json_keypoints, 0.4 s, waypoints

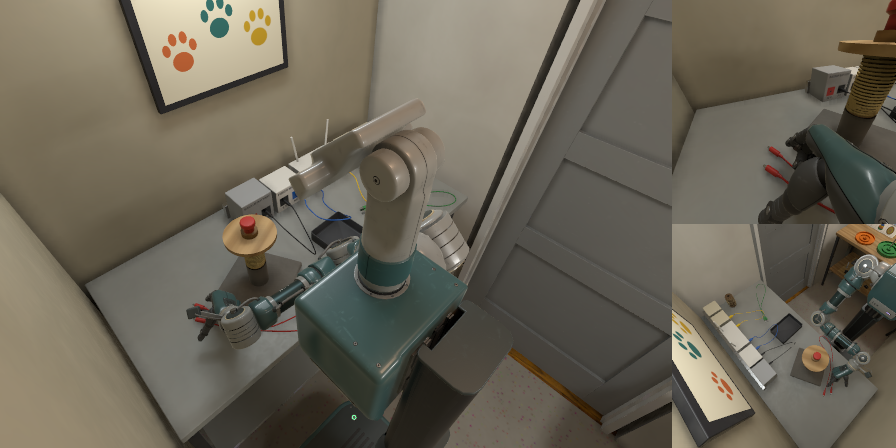R 467 154 63, 43 42 -80, 75 -66 5, 67, tips 15 -10 124, 15 101 125, 6 44 74, -10 40 66, -21 39 60. Base. Camera -122 278 961, 48 -49 -73, -70 -71 2
{"arm": {"points": [415.7, 103.4, 158.6, 434.9, 183.1, 60.7, 500.1, 125.3, 65.4], "thumb": [15.1, -9.9, 123.7], "index": [15.3, 101.0, 125.2], "middle": [6.4, 43.7, 74.5], "ring": [-9.6, 40.3, 65.6], "little": [-21.0, 38.9, 59.7]}, "base": [0.0, 0.0, 0.000]}

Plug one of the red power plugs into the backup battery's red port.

{"arm": {"points": [421.0, 103.9, 148.5, 446.1, 180.8, 50.5, 503.2, 120.1, 53.0], "thumb": [15.0, -5.9, 123.9], "index": [15.4, 95.5, 125.2], "ring": [-9.6, 40.1, 64.9], "little": [-21.6, 38.7, 59.7]}, "base": [-0.2, -0.2, 0.000]}
